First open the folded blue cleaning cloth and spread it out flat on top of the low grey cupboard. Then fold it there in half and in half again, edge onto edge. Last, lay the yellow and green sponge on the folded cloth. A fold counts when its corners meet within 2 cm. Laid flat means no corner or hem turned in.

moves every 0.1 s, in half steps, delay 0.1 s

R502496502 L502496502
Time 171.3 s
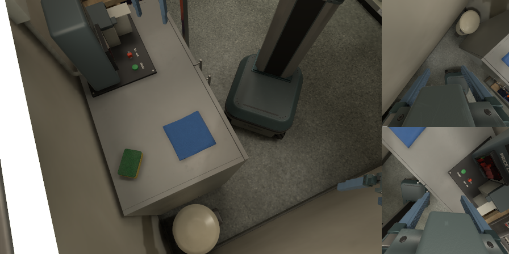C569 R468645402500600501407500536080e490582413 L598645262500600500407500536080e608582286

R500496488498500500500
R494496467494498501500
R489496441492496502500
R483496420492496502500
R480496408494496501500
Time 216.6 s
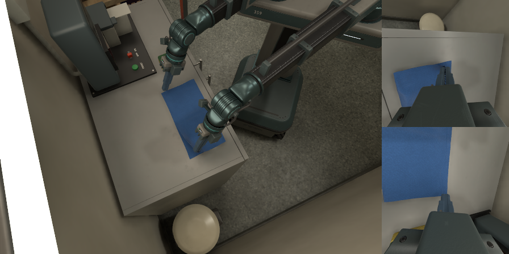C569 R473699369461586468419452468000e518644406 L503699306461587469421451463002e549644342

R507478503490500512500 L507478505490500512500
R505492503497500505500 L502490502
L500496500498500502500
hold
hold
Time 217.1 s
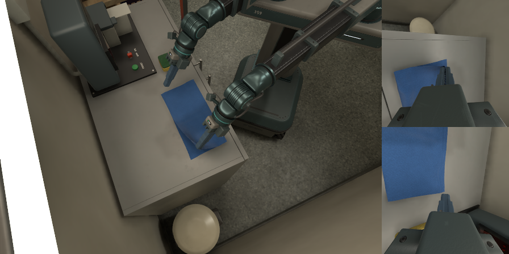C569 R474696369455581463423444471000e521644409 L504696307455581463425443466002e553644345

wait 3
L504496501
R504496501
hold
R502496502
hold
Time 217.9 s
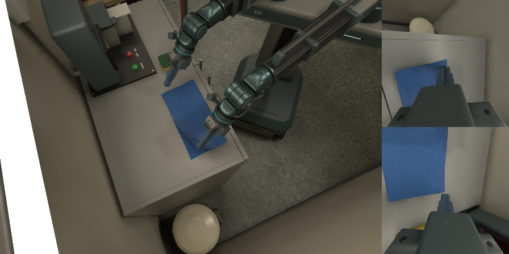C569 R474696369455581463423444471000e521644409 L504696307455581463425443466002e553644345

hold
hold
R502498502 L502498502
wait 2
R500502498497498493510
R497510494492494481500
R492516491492494469500
R492520489497494462516
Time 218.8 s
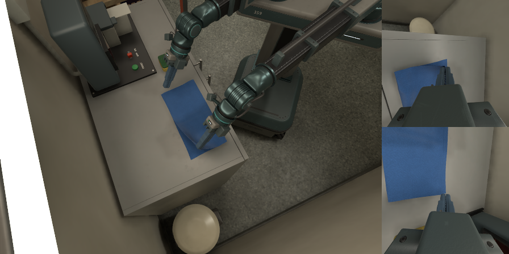C569 R473698368467585459416454471010e513645409 L504696307455581463425443466002e553645345

R491522487504494458500
R491522485512494459507
R491522485522496465500
R492522489532498474500
R497518494540500484500
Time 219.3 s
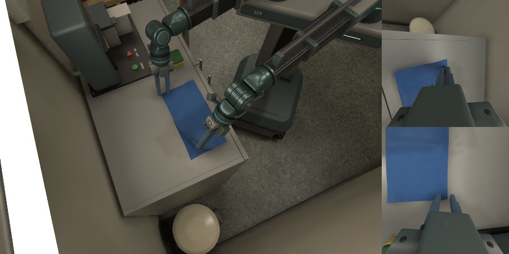C569 R470706364501597476407492463023e491645396 L504696307455581463425443466002e553645345

R501514496542500494500
R502506500535500499500
R502500500527500501500
R502500500515500503500
L500498502
